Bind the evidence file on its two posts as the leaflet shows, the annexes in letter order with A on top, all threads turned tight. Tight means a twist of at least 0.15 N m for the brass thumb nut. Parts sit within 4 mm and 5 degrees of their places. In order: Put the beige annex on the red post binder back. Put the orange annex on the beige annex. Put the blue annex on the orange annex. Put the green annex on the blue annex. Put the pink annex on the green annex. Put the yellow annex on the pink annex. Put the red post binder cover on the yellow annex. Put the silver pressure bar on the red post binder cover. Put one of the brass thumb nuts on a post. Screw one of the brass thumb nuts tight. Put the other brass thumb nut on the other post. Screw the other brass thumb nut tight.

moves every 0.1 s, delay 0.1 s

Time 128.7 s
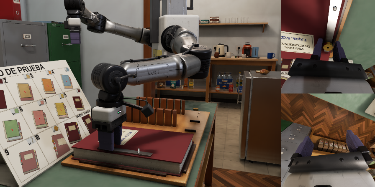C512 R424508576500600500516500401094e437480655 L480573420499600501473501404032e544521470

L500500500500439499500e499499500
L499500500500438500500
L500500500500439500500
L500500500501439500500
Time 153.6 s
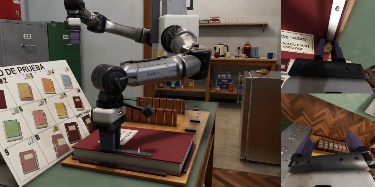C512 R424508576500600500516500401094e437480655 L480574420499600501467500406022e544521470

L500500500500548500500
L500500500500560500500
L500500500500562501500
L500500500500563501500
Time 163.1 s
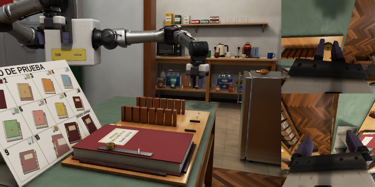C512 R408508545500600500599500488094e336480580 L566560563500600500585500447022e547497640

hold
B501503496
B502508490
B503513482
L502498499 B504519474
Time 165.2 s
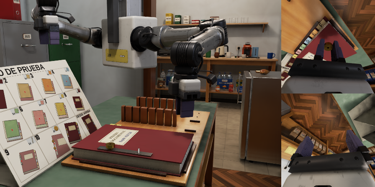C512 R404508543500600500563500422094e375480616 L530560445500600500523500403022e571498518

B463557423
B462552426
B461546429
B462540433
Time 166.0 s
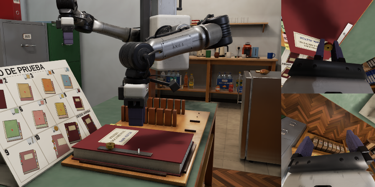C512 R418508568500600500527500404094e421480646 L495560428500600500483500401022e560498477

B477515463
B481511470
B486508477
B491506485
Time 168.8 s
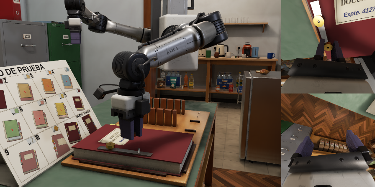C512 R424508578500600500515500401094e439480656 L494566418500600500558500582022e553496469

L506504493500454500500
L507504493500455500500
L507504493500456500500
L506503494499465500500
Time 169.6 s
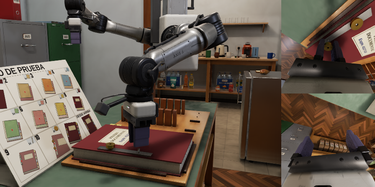C512 R424508578500600500515500401094e439480656 L498568413500600500463500593022e553497469

L500500500
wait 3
L500501500
L500503500
L500505501
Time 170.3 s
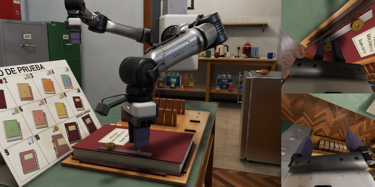C512 R424508578500600500515500401094e439480656 L498569413500600499461501592022e553497469

L499505501
L499504500
L500504499
L500504499
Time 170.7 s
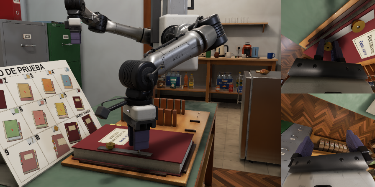C512 R424508578500600500515500401094e439480656 L498571413500600500461500592022e553499469

L500506500
L500500500
hold
hold
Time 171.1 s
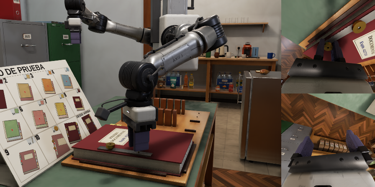C512 R424508578500600500515500401094e439480656 L498571413500600500461500592022e553499469

hold
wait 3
L500499500
L500497500
hold
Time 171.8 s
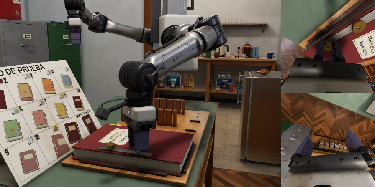C512 R424508578500600500515500401094e439480656 L498571413500600499461501592022e553499469

L501498500
L501500501
L500502500
L500504500
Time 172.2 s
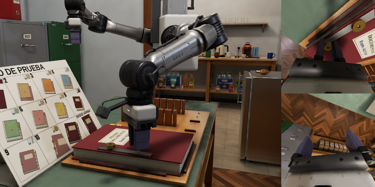C512 R424508578500600500515500401094e439480656 L499570413500600499461501592022e553498469

L500505500
L500505500
L500506500
L500506500
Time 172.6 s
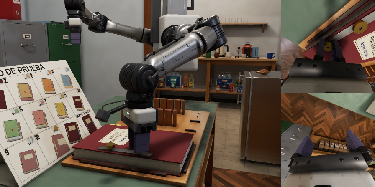C512 R424508578500600500515500401094e439480656 L498573413500600499461500592022e553500469

L500504500
L500500500
hold
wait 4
L500500500500524500500
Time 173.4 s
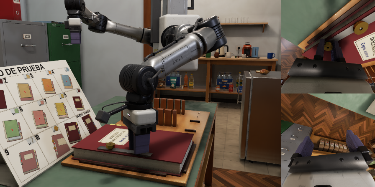C512 R424508578500600500515500401094e439480656 L498573413500600500461500592022e553500469

L500500500500549500500
L500500500500561500500
L500500500500561500500
L500500499500561500500
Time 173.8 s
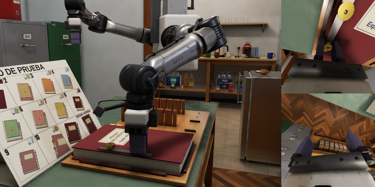C512 R424508578500600500515500401094e439480656 L498573413500600500528500596022e553500469

L500500499500561499500
L500500499500561499500
L500500499500561500500
L500500499500561500500
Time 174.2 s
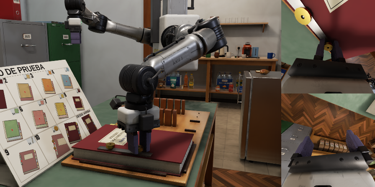C512 R424508578500600500515500401094e439480656 L498573413500600500592500539022e553501469

L500500499500561500500
L500500499500561500500
L500500499500561500500
L500500499500562500500
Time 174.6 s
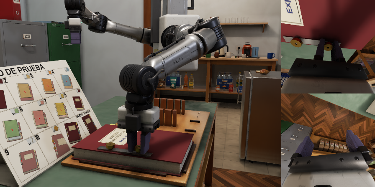C512 R424508578500600500515500401094e439480656 L498573413500600500588500452022e553501469

L500500499499562500500
L500500500499561500500
L500500500500561499500
L500500500500561499500
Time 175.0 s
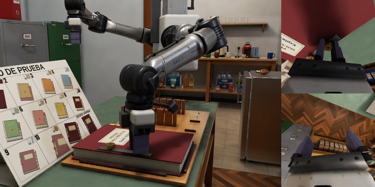C512 R424508578500600500515500401094e439480656 L498573413500600500518500402022e553500469

L500500500499561500500
L500500500499561500500
L500500500500562499500
L500500500500561499500
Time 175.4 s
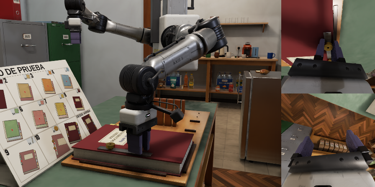C512 R424508578500600500515500401094e439480656 L498573413500600500434500425022e553501469

L500500500500562500510
L500500500500561500500
L500500500500553500500
L500500500500512500500
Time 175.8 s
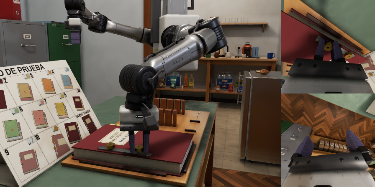C512 R424508578500600500515500401094e439480656 L498573413500600500400500504022e553501469

L500500500500467500500
L500500500500443500500
L500500500500438500500
L500500500500439500500
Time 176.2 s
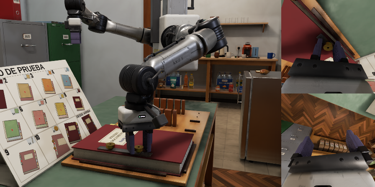C512 R424508578500600500515500401094e439480656 L498573413500600500409500459032e553501469

L500500500500439500500
L500500500500439500500
L500500500500439500500
L500500499500439501500
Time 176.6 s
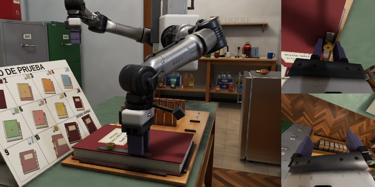C512 R424508578500600500515500401094e439480656 L498573413500600500475500403032e553501469

L500500499500438501500
L500500500500438500500
L500500501500439500500
L500500500500439500500
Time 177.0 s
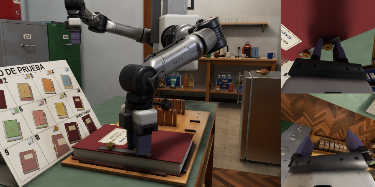C512 R424508578500600500515500401094e439480656 L498573413500600500560500420032e553501469

L500500500500439500500
L500500500500439500500
L500500500500439501500
L500500500500439501500
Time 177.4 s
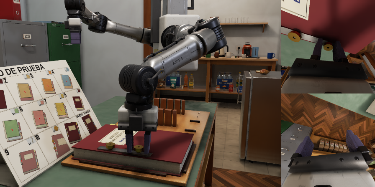C512 R424508578500600500515500401094e439480656 L498573413500600499600500497032e553501469

L500500500500438500500
L500500500500439500500
L500500500500439501500
L500500500500439501500
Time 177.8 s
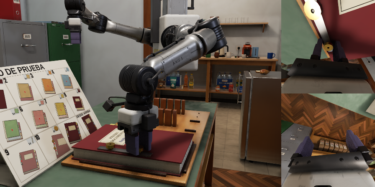C512 R424508578500600500515500401094e439480656 L498573413500600499565500576032e553501469

L500500500500439500468
L500500500500439500500
L500500500500443500500
L500500500500463500500
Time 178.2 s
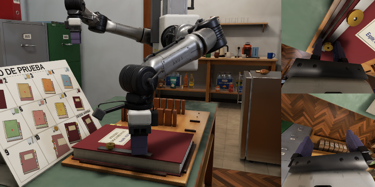C512 R424508578500600500515500401094e439480656 L498573413500600499482501598027e553501469

hold
L500500500500498500500
hold
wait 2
L500500500500525500500
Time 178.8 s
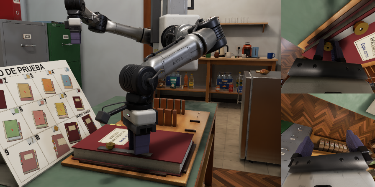C512 R424508578500600500515500401094e439480656 L498573413500600500461500592024e553501469

L500500500500550500500
L500500500500560500500
L500500500500561500500
L500500500500561500500
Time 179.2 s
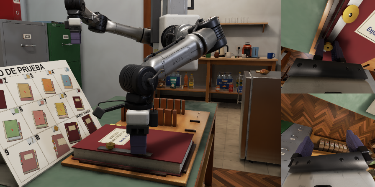C512 R424508578500600500515500401094e439480656 L498573413500600500517500599024e553501469

L500500500500561500500
L500500500500561499500
L500500499500561499500
L500500499500561500500
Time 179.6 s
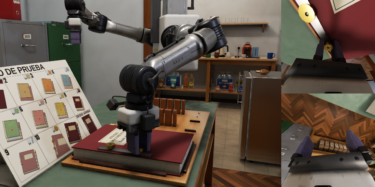C512 R424508578500600500515500401094e439480656 L498573413500600500587500549024e553501469

L500500499500561500500
L500500499500562500500
L500500499500562500500
L500500499500561500500
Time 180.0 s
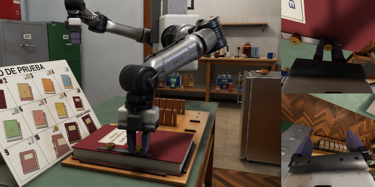C512 R424508578500600500515500401094e439480656 L498573413500600500593500462024e553501469

L500500499500561500500
L500500500500561500500
L500500500500561500500
L500500500499562500500
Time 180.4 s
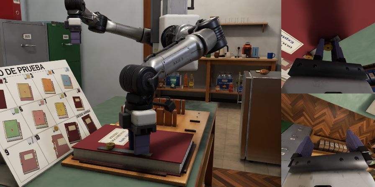C512 R424508578500600500515500401094e439480656 L498573413500600500528500404024e553501469

L500500500499562500500
L500500500500561500500
L500500500500561499500
L500500500500561499500
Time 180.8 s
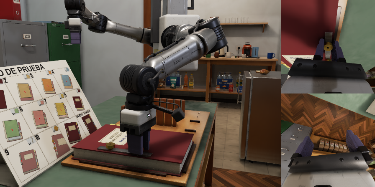C512 R424508578500600500515500401094e439480656 L498573413500600500443500418024e553501469

L500500500500562500510
L500500500500561500508
L500500500500553500500
L500500500500512500500
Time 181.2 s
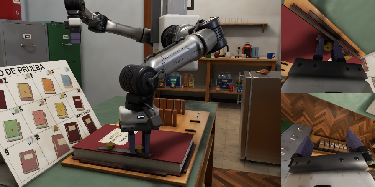C512 R424508578500600500515500401094e439480656 L498573413500600500400500493024e553501469

L500500500500466500500
L500500500500443500500
L500500500500439500500
L500500500500439500500
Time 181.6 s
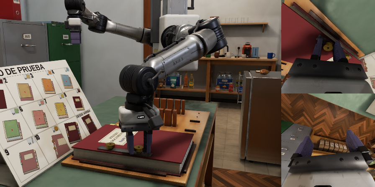C512 R424508578500600500515500401094e439480656 L498573413500600500405500470032e553501469

L500500500500439500500
L500500500500439500500
L500500500500438500500
L500500500500439500500
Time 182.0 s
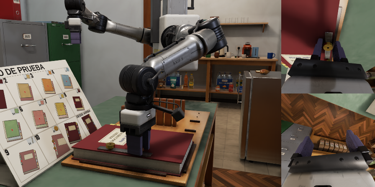C512 R424508578500600500515500401094e439480656 L498573413500600500464500407032e553501469

L500500500500439500500
L500500500500439501500
L500500500500439501500
L500500500500439500500
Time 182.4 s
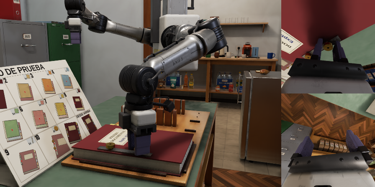C512 R424508578500600500515500401094e439480656 L498573413500600500551500414032e553501469

L500500500500439500500
L500500500500439500500
L500500500500439500500
L500500500500439500500
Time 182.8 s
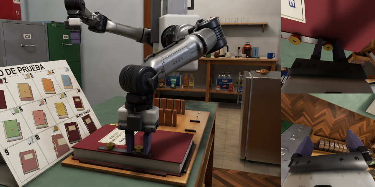C512 R424508578500600500515500401094e439480656 L498573413500600499599500485032e553501469

L500500500500439501500
L500500500500439501500
L500500500500438500500
L500500500500438500500
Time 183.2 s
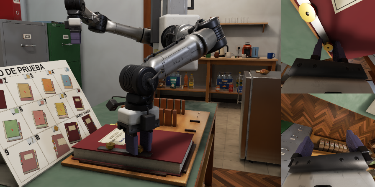C512 R424508578500600500515500401094e439480656 L498573413500600500573500568032e553501469

L500500500500439500468
L500499500500439500500
L500500500500443501500
L500500500500464501500
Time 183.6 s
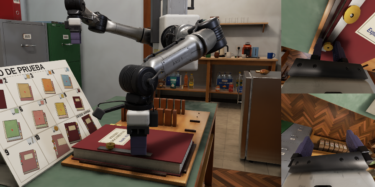C512 R424508578500600500515500401094e439480656 L498573413500600500492500600032e553501469

L500500500500486500500
hold
hold
hold
